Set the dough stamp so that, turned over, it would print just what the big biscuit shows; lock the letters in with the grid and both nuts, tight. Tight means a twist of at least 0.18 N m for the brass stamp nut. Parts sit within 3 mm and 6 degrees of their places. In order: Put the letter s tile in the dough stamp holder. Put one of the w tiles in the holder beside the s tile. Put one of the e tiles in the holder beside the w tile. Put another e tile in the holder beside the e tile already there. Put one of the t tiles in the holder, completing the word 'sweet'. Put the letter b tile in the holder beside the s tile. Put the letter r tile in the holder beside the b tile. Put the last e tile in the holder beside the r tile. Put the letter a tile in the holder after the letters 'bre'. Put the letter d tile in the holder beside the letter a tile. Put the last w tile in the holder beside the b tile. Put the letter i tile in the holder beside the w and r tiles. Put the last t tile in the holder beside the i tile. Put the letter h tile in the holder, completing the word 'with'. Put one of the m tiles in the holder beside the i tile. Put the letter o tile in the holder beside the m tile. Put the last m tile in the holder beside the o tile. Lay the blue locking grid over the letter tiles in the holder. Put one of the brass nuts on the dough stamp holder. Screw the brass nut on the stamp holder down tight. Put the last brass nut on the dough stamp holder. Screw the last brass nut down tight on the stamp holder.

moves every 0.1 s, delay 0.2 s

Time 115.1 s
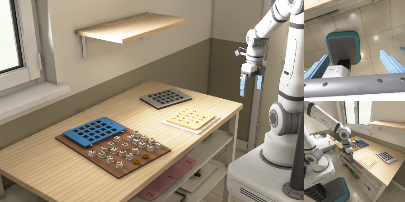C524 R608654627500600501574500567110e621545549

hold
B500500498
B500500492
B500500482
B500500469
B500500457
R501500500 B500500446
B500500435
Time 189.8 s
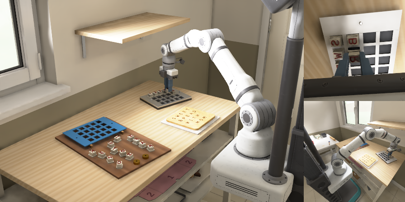C524 R525700742499600501558501418022e568609666

R500507499
R500504500
hold
R500500500
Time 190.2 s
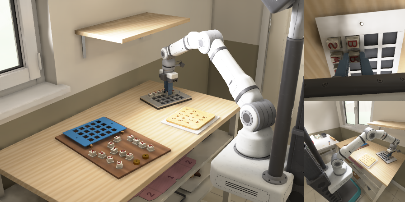C524 R525703742499600501558501418022e567610667

hold
R500500500500500500510
R500500500500500500507
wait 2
R500498500
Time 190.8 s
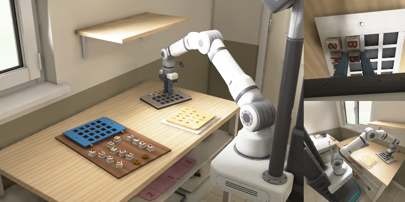C524 R525703742499600501558501418029e567610667

R500490500
R500482498
R496482490
R491487479500499500500
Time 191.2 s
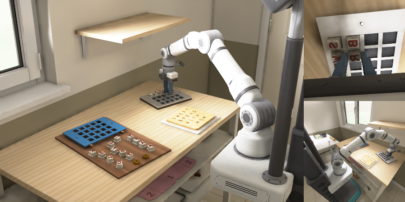C524 R524700742499600501558501418029e568608666

R485491466500498500500
R480490455500497500500
R477491446500497500500
R474493441500496500500
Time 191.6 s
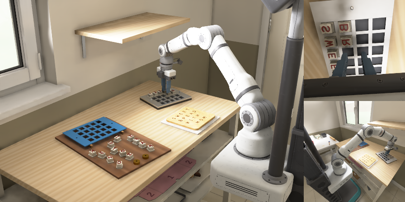C524 R519695730499600501560501420029e566600658

R474496439499496500500
R473497439499496500500
R473498439499497500500
R473499439500497500500
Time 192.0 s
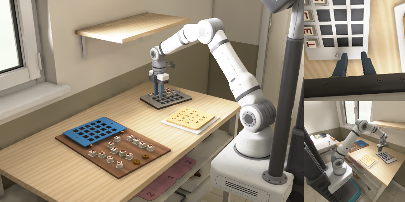C524 R508694705499600501564501423029e563591644

R474499439500496500500
R474499439499496500500
R473499440499496500500
R473500440499497500500
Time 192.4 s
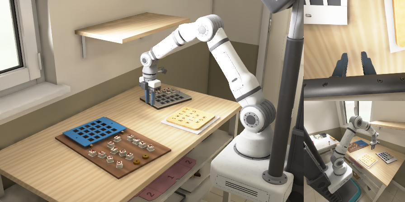C524 R497693680499600501568501426029e560586631

R474500439500497500500
R474500439500496500500
R473499439500496500500
R473499440499496500500
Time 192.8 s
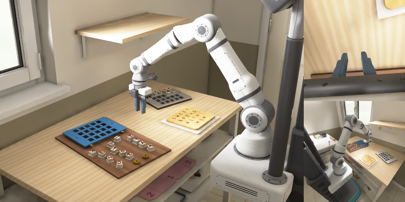C524 R486693655500600501571501430029e555584620

R473500439499497501500
R473500439499497501500
R473500439500496500500
R473501440500496500500
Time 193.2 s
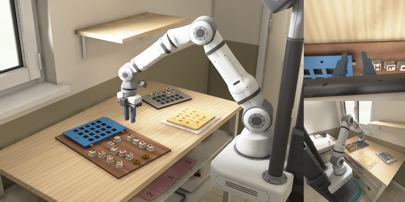C524 R474693631499600500574501433029e550585610

R473502439499497500500
R473502439499497500500
R474504439499496500500
R474506441500496501500
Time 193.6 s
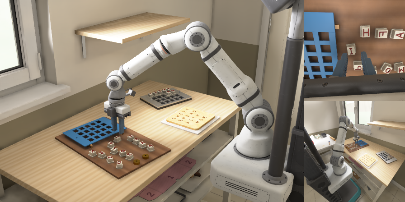C524 R463694606500600500578500437029e543589599

R478508449500497501500
R482509459499498500500
R488507474499499500500
R493505485
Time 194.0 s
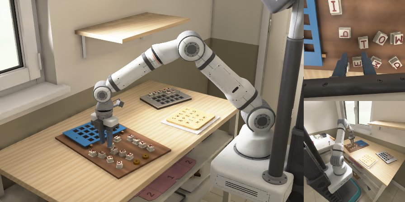C524 R454697585500600500580500441029e536595589

R498502494
hold
R500500500
R500499500500499500500
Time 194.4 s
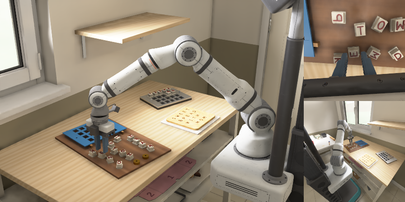C524 R452698581499600500581500441029e535597588

hold
hold
R500507500
R500514500
R500516500
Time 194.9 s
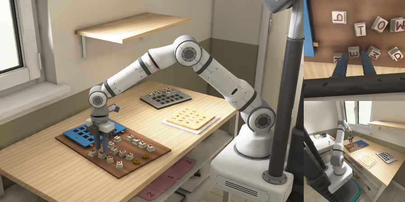C524 R452698581499600500581500442029e534597588

R500511500
R501505500
hold
hold
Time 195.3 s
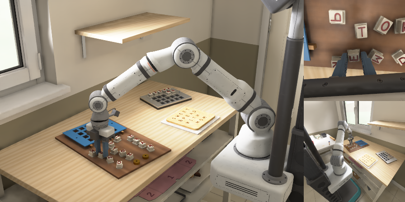C524 R452704581500600500581500442029e533599587

hold
R499500500500500500471
hold
R500500500
hold
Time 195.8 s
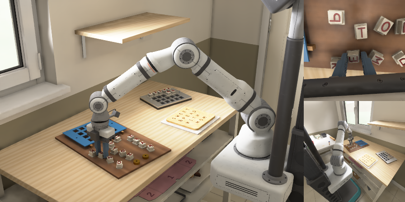C524 R452704581500600500581500442029e533599587

hold
hold
R500496500
R500490500
R500485500
